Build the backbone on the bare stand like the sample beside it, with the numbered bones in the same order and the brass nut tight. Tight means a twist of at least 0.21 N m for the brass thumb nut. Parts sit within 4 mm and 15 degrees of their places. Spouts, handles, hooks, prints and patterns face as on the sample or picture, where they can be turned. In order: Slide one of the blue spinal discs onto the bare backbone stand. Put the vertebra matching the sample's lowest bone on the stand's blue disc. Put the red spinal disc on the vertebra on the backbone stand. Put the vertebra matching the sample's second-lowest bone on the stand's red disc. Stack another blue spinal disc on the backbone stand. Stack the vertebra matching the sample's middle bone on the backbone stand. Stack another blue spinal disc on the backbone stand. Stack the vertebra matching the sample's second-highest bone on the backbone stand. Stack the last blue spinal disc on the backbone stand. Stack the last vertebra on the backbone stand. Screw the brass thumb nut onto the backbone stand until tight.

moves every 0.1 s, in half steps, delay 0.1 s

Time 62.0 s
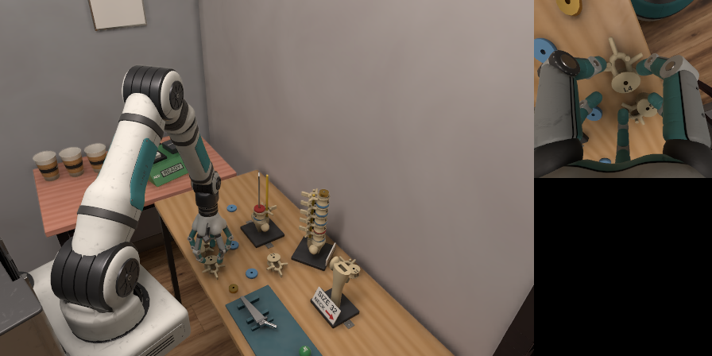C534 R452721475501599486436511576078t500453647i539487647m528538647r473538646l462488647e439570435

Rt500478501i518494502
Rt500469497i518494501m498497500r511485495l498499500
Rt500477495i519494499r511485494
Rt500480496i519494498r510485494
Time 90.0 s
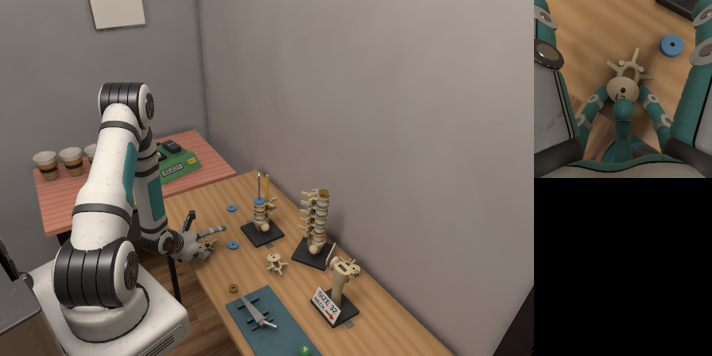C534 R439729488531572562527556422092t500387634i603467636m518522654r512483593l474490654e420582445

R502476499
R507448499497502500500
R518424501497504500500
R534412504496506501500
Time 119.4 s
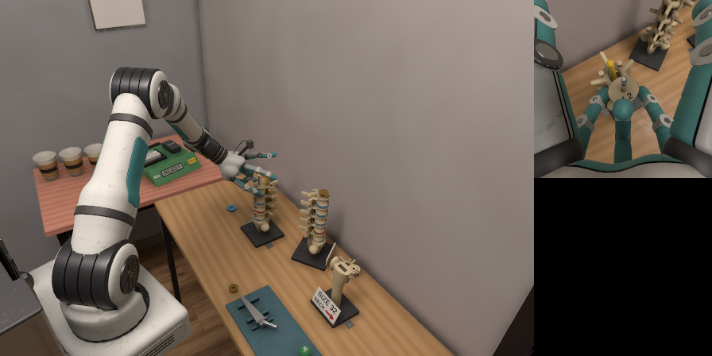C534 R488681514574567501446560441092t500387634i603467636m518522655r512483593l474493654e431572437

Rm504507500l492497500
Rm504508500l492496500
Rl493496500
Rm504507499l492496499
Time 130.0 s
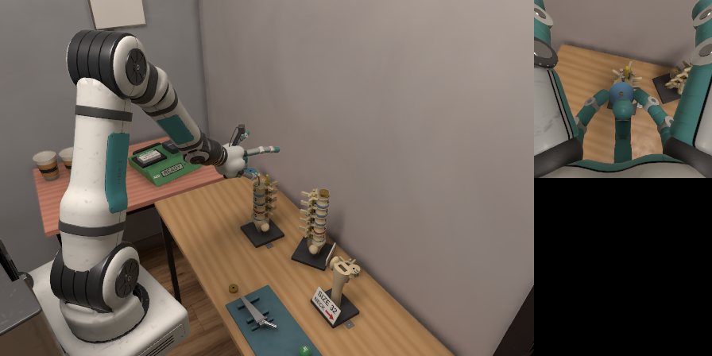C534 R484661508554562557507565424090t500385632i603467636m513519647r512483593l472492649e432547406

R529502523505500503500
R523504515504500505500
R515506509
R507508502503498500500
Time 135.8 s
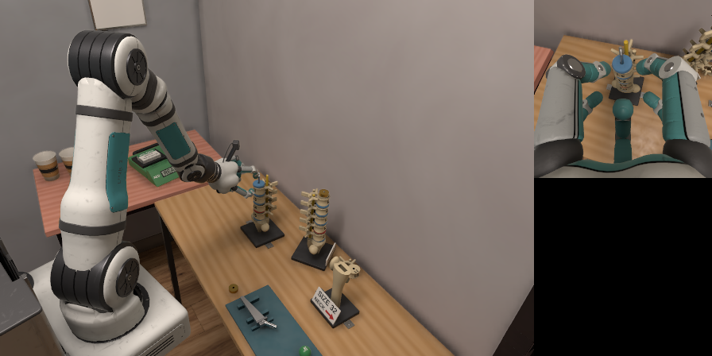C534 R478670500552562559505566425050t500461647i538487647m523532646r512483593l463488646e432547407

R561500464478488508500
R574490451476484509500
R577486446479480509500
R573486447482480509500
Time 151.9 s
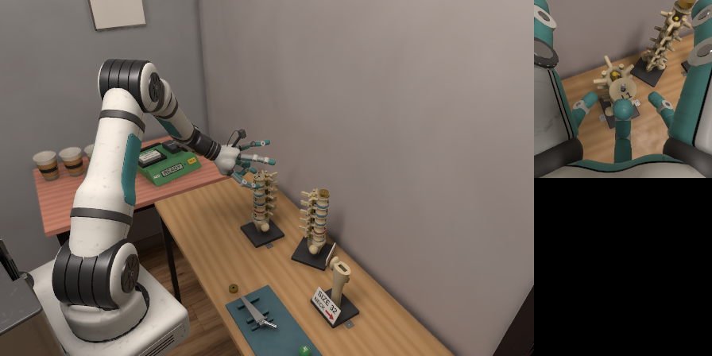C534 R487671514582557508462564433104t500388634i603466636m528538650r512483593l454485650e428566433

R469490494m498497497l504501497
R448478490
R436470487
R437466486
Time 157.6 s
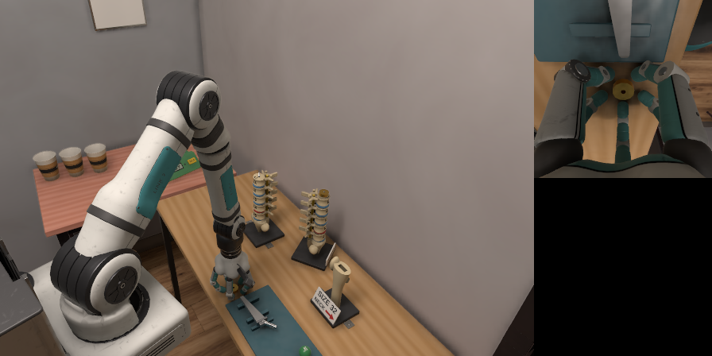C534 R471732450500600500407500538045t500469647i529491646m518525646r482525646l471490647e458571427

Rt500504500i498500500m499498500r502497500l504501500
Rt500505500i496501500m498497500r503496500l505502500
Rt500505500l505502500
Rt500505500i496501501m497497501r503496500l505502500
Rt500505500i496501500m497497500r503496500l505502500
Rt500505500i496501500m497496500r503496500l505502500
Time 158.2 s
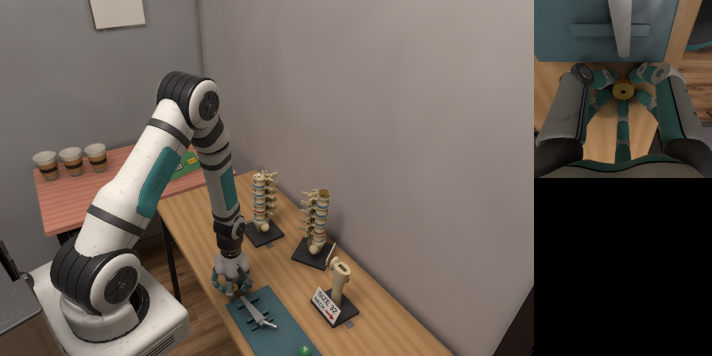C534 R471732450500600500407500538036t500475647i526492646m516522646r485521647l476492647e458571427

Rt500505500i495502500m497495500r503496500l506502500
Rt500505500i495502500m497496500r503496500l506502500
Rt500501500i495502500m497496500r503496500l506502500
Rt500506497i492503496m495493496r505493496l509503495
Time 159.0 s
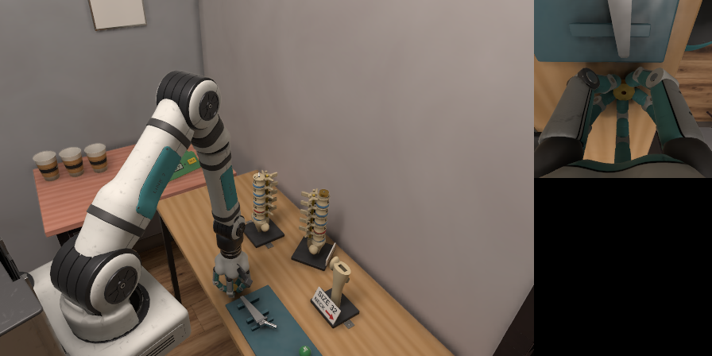C534 R471732450500600500407500538021t500482646i519493646m512516646r488514646l483496646e458571427

Ri462515467m476467466l540510464
Rt500529479i463516468
Ri464516468
R499492498
R499482498
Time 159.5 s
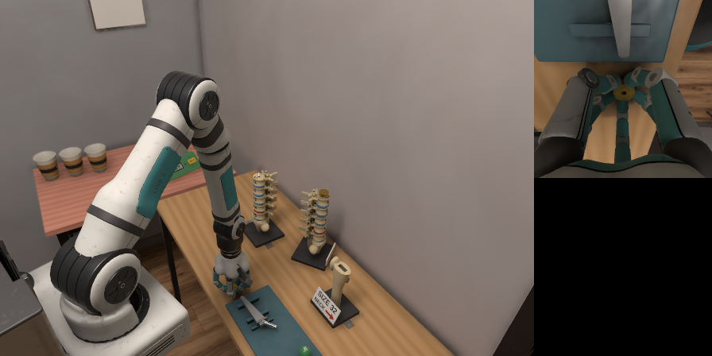C534 R471732450500600500407500538021t500482645i518492645m512516646r488514646l483496646e458571427

R500464500504498499500
R501444507509494495500
R502434519515490490500i464517468l540509464
R503440526520484487500
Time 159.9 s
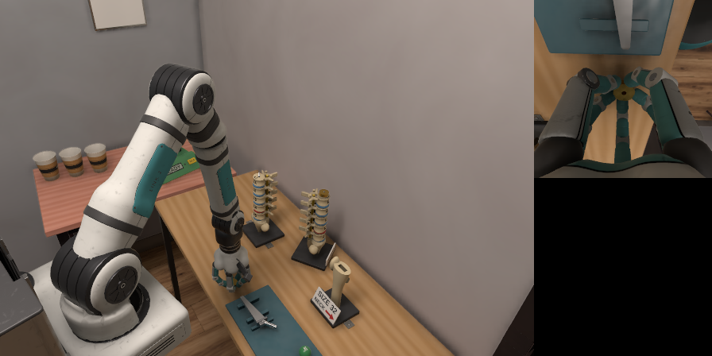C534 R471725451502600503407501536021t500482645i518492645m512516646r488514646l483496646e455565423

R502448532523480484500
R502448537523478484500
R503446542520476484500
R504446543520474484500
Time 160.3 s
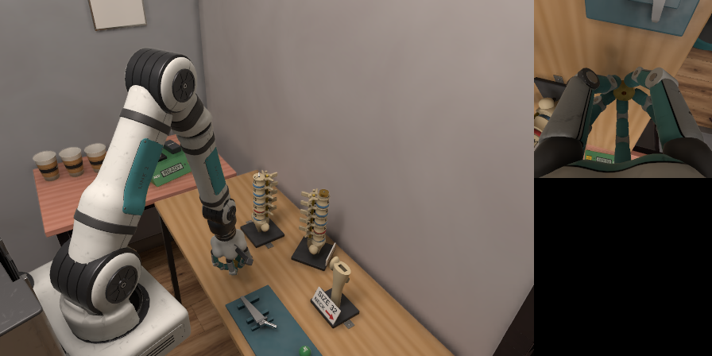C534 R472713458511597520403506523021t500483645i518492645m511516646r488514646l483496646e448556416

R502444544517474483500i464518468r526468465l541508464
R500440548513472484500
R501438553509470482500
R503436554506470485500
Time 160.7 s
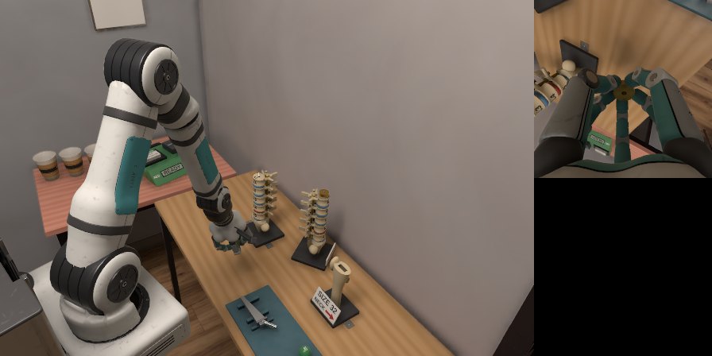C534 R473699471517592536402518502021t500483645i518493645m511516646r488514646l483495646e442549408

R503434554502470486500
R504432556498468488500
R503434554495468491500
R501436556493468495500
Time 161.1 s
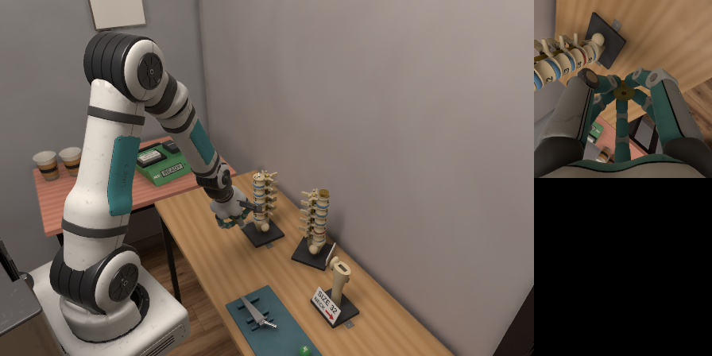C534 R473687482518590540405527483021t500483645i518493645m511516646r488514646l483495646e438547404

R503438554489468496500i465518468m476466465r527469464
R503440552485468497500
R506444549480470498500
R508446548479472499500
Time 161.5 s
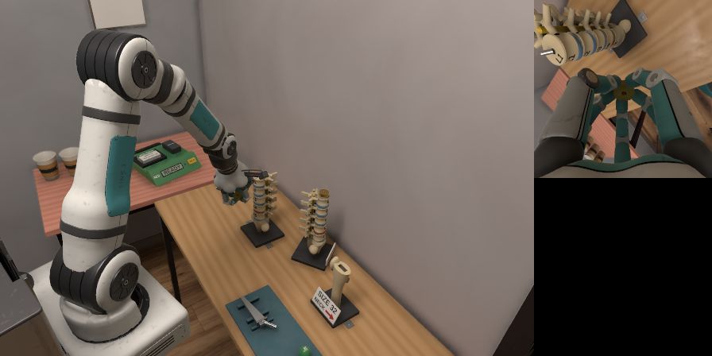C534 R474674494512593536413528459021t500483645i518494645m511517646r488514646l483495646e437546403

R508450545477474503500
R507456543475476504500
R511466540475476504500
R516482536473478504500i464517469m477465465r528470464l540510464
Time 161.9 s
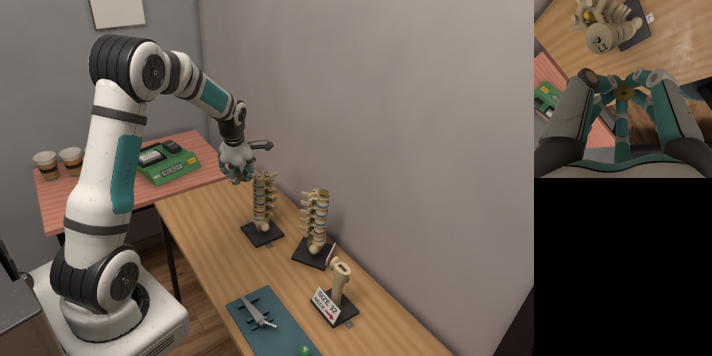C534 R475664504505598521423517438021t500483645i518494645m511517646r488514646l483495646e439550410

R519494531474480506500
R516500526480482503500
R511498514487488503500
R504498505
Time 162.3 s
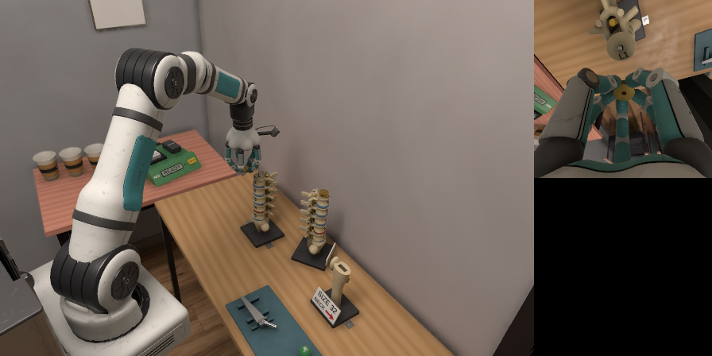C534 R478662511500600503433502425021t500483645i518493645m511516646r488514646l483495646e443559422

R500498497500498500500
hold
R500496497
hold
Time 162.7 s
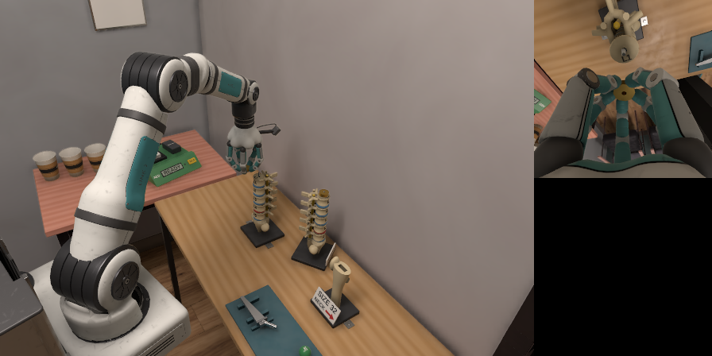C534 R479662511500600500436500423021t500483645i518493645m511516646r488514646l483495646e444561423

Rt499528480m477465465r529470464
hold
hold
R516498500
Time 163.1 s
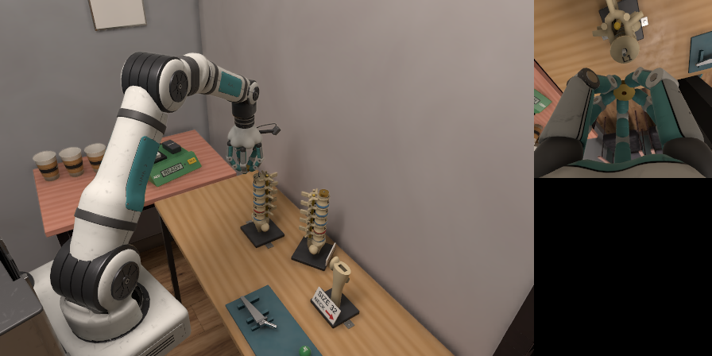C534 R479662512500600500436500424021t500483645i518493645m512516646r489515646l484495646e444561423

R531498503t499528480i464519468l540509465
R541500506
R539502507
R532504505
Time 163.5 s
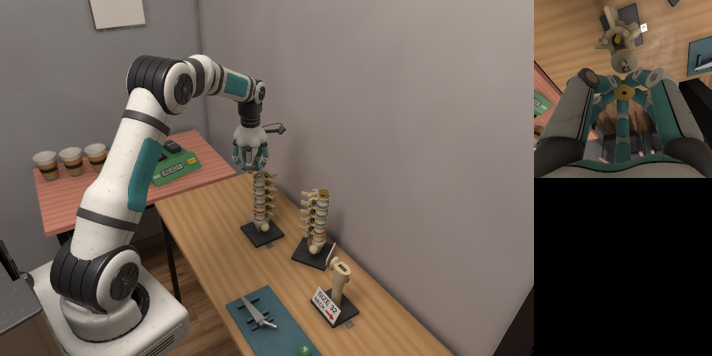C534 R484663513500600500436500424021t500483645i518493645m512516646r489515646l484495646e447563425

R522506502
R513506500
R503508497
R500510497
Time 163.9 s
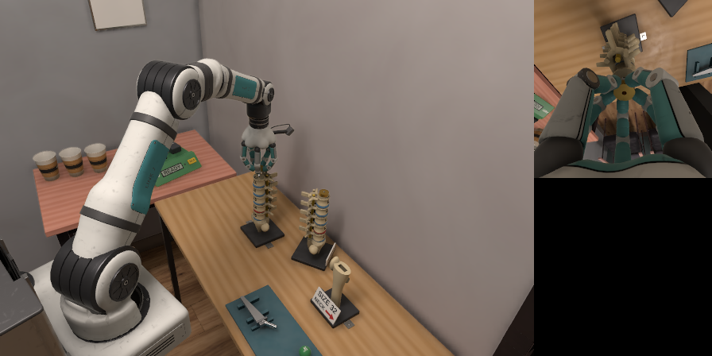C534 R490664514499600500436500424021t500483645i518493645m512516646r489515646l484495646e449566427

R500512497
R500514497t499528480i465520468r528469463l540508465
R500514497
R499508496
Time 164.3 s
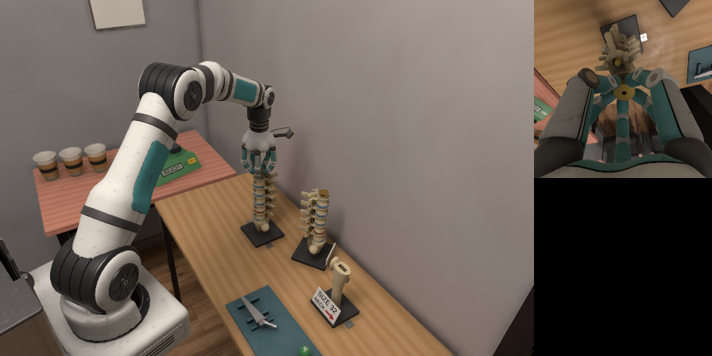C534 R490667514500600500436500424021t500483645i518493645m512516646r489515646l484495646e450567428

hold
hold
hold
R502498496500544500500
R502498496500588500500
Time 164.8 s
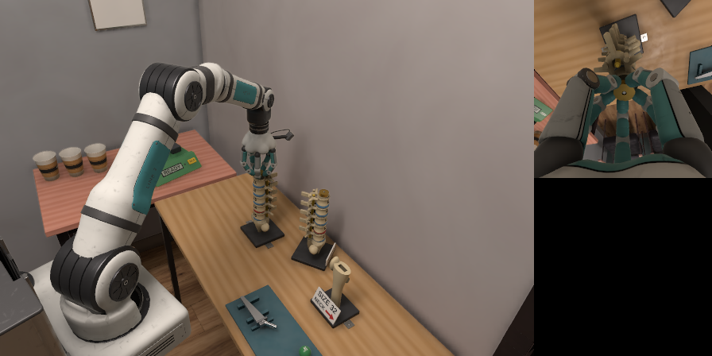C534 R489669514500600500436500424021t500482645i518493645m512516646r489514646l484495646e450567428

R502498496498606501500t499528481
R502498496498606501500
R502498496500606500500
R502498496500606500500
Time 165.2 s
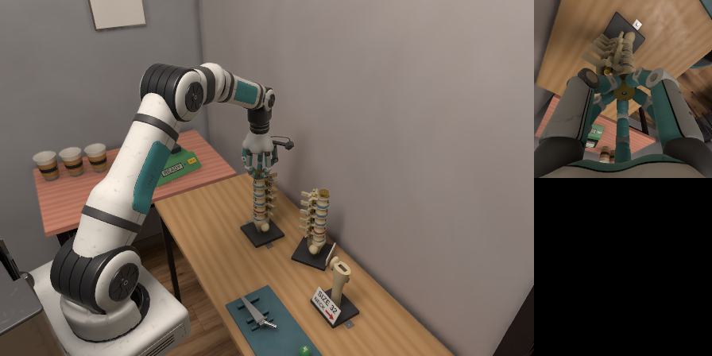C534 R490669514499600500401499484021t500483645i518493645m512516646r489515646l484495646e450567428

R501498494500606500500
R501498494500606500500
R501498494498606501500
R501498494498608501500t499527481i465521468m476465464r529470463l539507466
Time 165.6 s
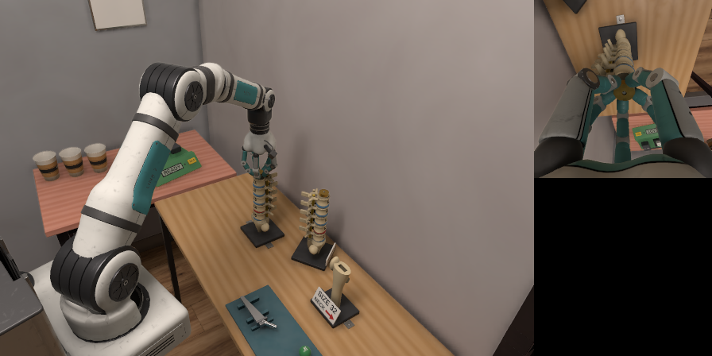C534 R490669514500600501419499558021t500483645i518493645m512516646r489515646l484495646e450567428

R501498494500608500500
R499498496500606500500
R499498496500606500500
R499498496500606500500
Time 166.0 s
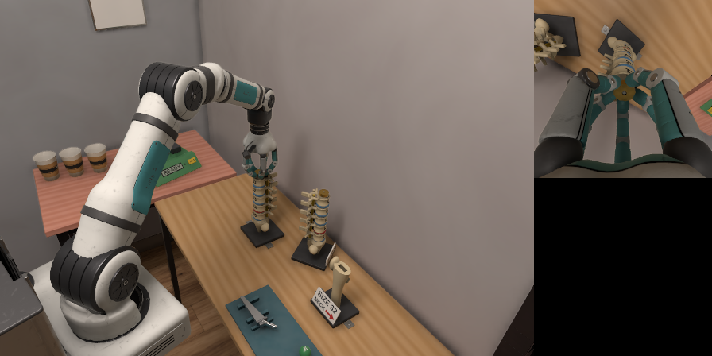C534 R490669514500600501484499599021t500483645i519493645m512516646r489515646l484495646e450567427

R499498496500606500500
R499498496500606503500
R499498496501608502500
R499498496500608500500
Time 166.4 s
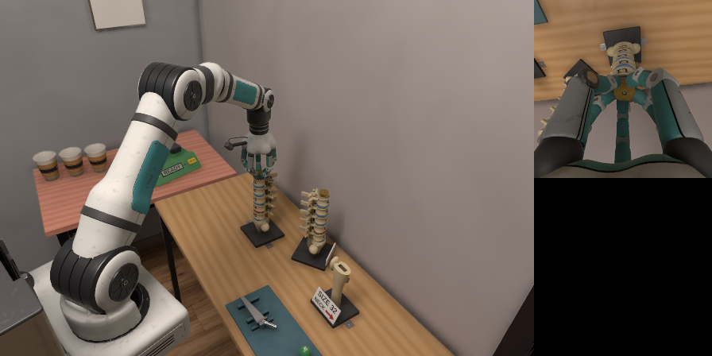C534 R490669513500600500559500581021t500483645i519493645m512516646r489515646l484495646e450567427

R499498498500606500500
R499498498500606500500
R499498498500606500500
R500498497501606502500
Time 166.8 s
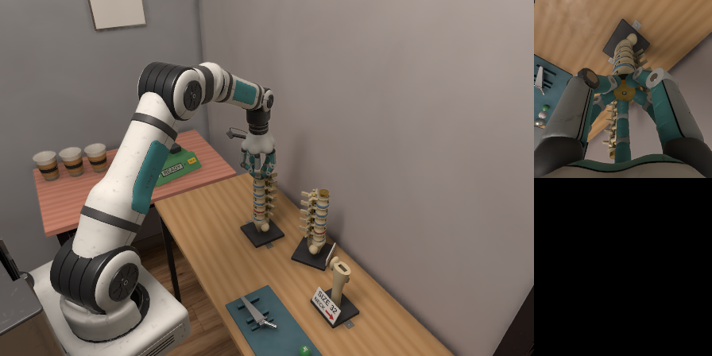C534 R489669513500600500599500515021t500482645i519493645m512516646r489515646l484495646e450566427

R500498497501606502500
R500496497500606500500
R502496499500608500500
R502498499500608500500
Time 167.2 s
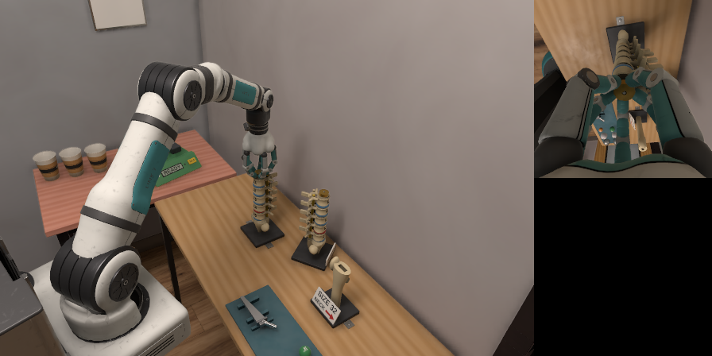C534 R489669514500600500574500433021t500482645i519493646m512516646r489515646l484495646e450567428

R502496499500606500500
R502496499500606500500
R502496499500606500500
R502496496500580500500
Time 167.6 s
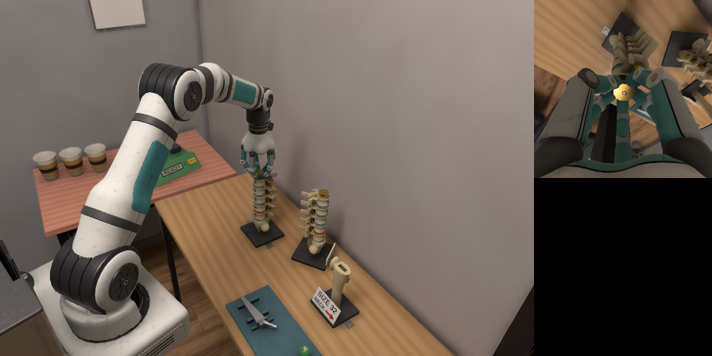C534 R489669514500600500514500401021t500482645i519493645m512516646r489515646l484495646e450567428

R502496496500538500500
Rt499527481i465522467m476465463l539507467
Rt499527481
Rt499526483i464520468m477466466r527469465l537508470
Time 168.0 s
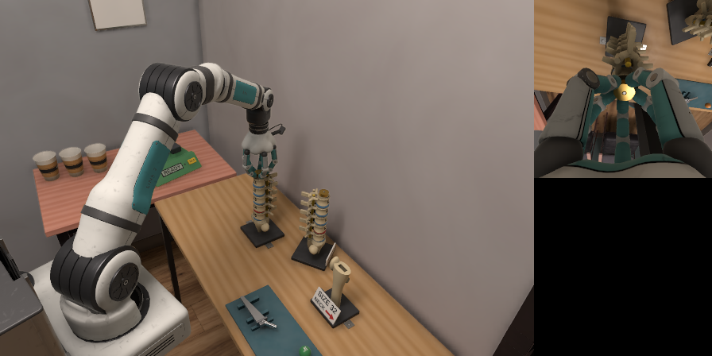C534 R489669514500600500478500402021t500482645i519493645m512516646r489515646l484495646e450567428

Rt499513493i481509488m487481487r515484487l520504488
Rt500499500i499500500m500499500r501500500l501500500
Ri501500500m501500500r500501500l500500499
R500498497m501500500l500500499
Rt500500499i501501499m500500499r501500499
Rt500499499m501500499r501501499l500500499
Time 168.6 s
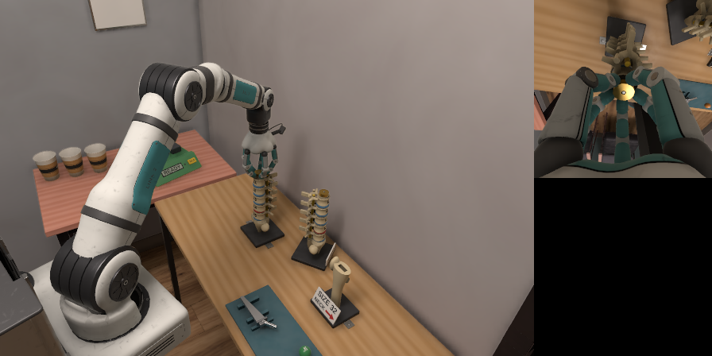C534 R489669514500600500478500402026t500480646i520492646m513518647r487516647l481494647e450567428

Rt500495499i505499499m503504499r498504499l496498499
Rt500492501i507499501m504505500r497506500l492497500
Rt500494501i507499501r497507500
Ri503500501m502502501r498504501l496498501
R499498496501472502500r499501501
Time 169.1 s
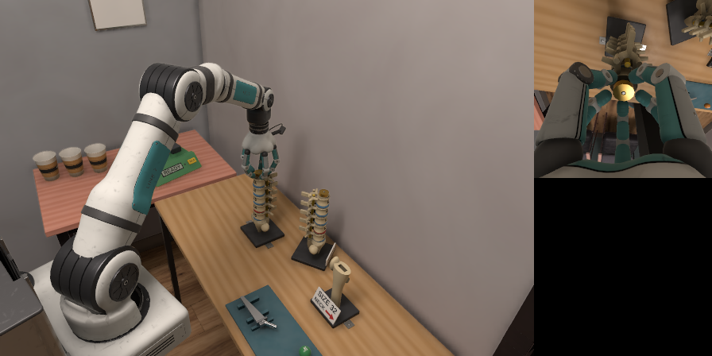C534 R490669514500600500478500402038t500473646i526491646m516522646r484521646l475492646e450567428

R499498496501430502500i499500500
R500498497502402499500
R500498497502394499500
R500498497500392500500
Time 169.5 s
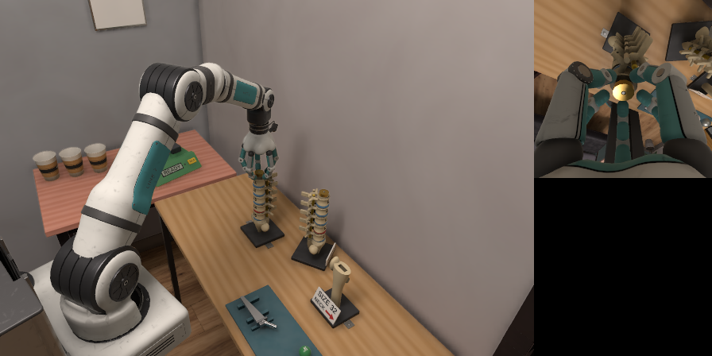C534 R489669514500600500521500402040t500473646i527491646m517523647r483523647l474491647e450567428

R502496496500392500500
R502498496500394500500
R499498496502394499500
R499498496502392499500
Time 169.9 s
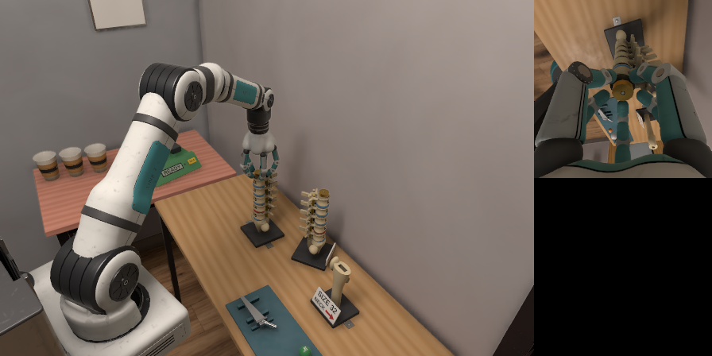C534 R490669514500600500585500447040t500473646i526491646m517523647r483523647l474491647e450567428

R500496497500392500500
R500496497500394500500
R500498497501394502500
R500498497501392502500
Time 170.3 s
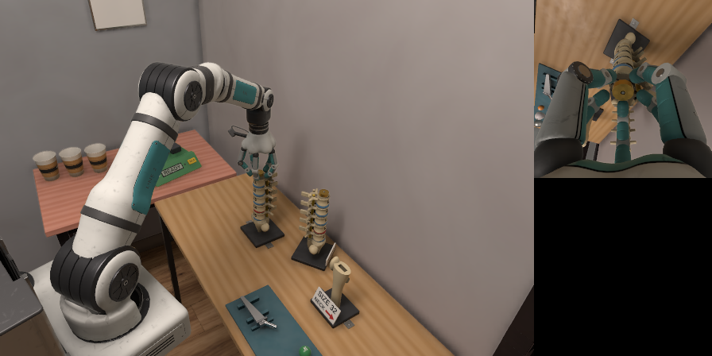C534 R490669514500600500597500523040t500473646i526491646m517523647r483523647l474491647e450567428

R500498497500392500500
R500498497502394499500
R500498497502394499500
R500496497500392500500
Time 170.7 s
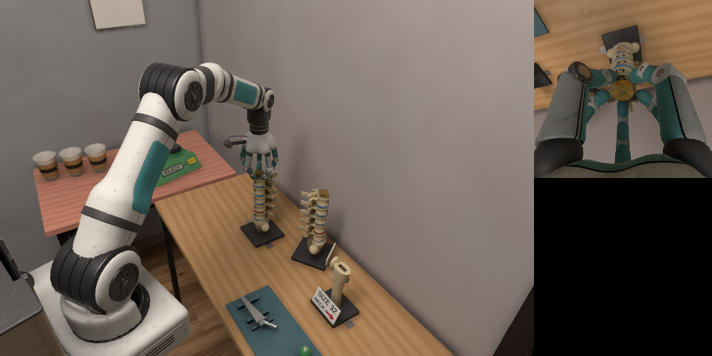C534 R489669514499600501552500586040t500473646i526491646m517523647r483523647l474491647e450567428

R500496497500392500500
R500498497500394500500
R499498496502394499500
R499498496502392499500
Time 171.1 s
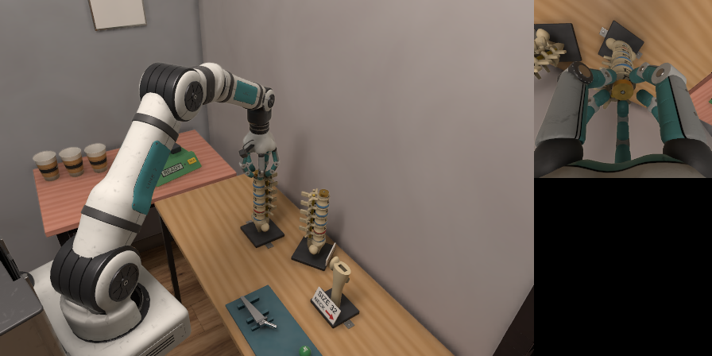C534 R490669514499600500475500597040t500473646i526491646m517523647r483523647l474491647e450567428

R500498497500392500500
R500498497500394500500
R500498497502394499500
R500498497502394499500
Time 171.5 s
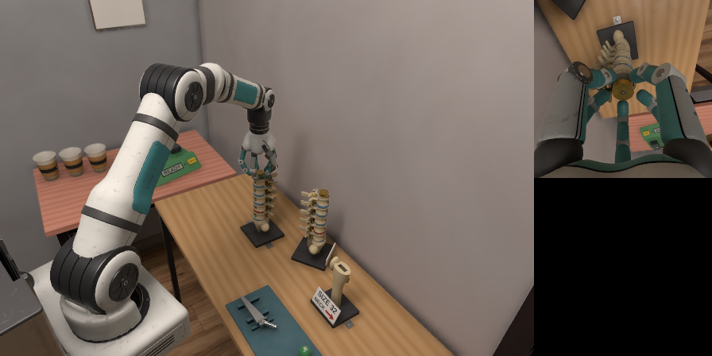C534 R490669514499600500413499550040t500473646i526491646m517523647r483523647l474491647e450567428

R499498496500392500500
R500498497500392500500
R500496497500394500500
R500496497502394499500
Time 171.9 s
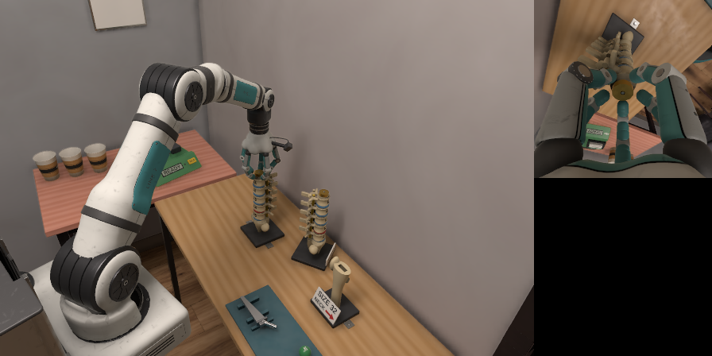C534 R490669514499600500404499473040t500473646i526491646m517523647r483523647l474491647e450567428

R499498496502406499500
R499498496500446500500
R500498497500482500500
hold
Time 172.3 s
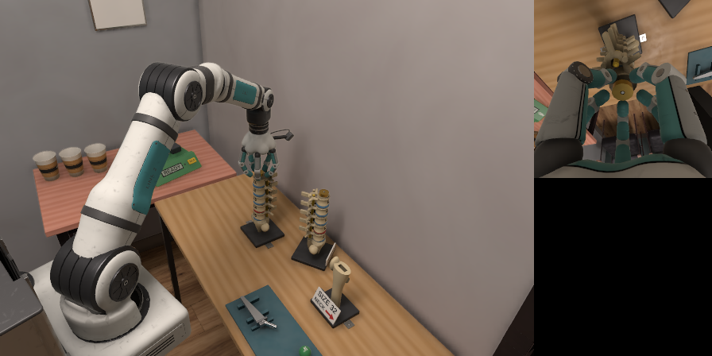C534 R489669514500600500438500422040t500473646i526491646m517523647r483523647l474491647e450567428

hold
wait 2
R499496496
hold
hold
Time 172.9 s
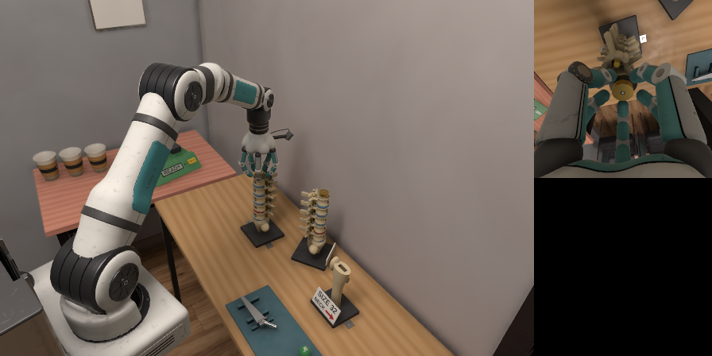C534 R490669514500600500439500421040t500473646i526491646m517523647r483523647l474491647e450567428

Rm499500500r501499500
Rt500503500i497501500m497497500r503496500l504502500
Rt500504500i496501500m497496500r504496500l505502500
Rm497496500r504495500l505502500
Rt500504501i496501501m497496500r504495500l505502500
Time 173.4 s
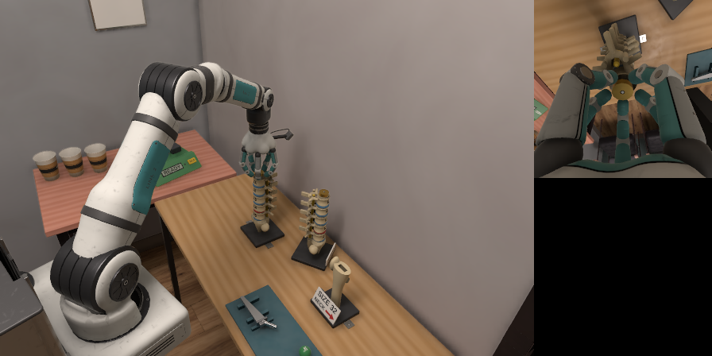C534 R489668514500600500438500421033t500476646i524492646m514520647r486519647l477493647e450567428

Rt500504501i496502501m497496500r503495500l505502500
Rt500505500i495502500m497496500r504495499l505502500
Rt500500499i494502499m497495499r501499499l501500499
Rt500502499i497501499m499498499r502497499l503501499
Rt500509496i490503495m494492495r507490494l511503494
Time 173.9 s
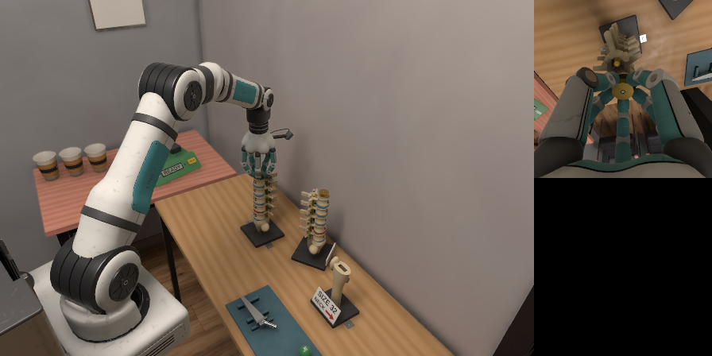C534 R489668514500600500438500421026t500478647i520494647m512517647r488517648l480494647e450567428

Rt500514494i485505491m490487491r511484490l518506491
Ri485505491
hold
R502498496501532502500
R502498496501574502500m492487492
R502498496500600500500r509485490
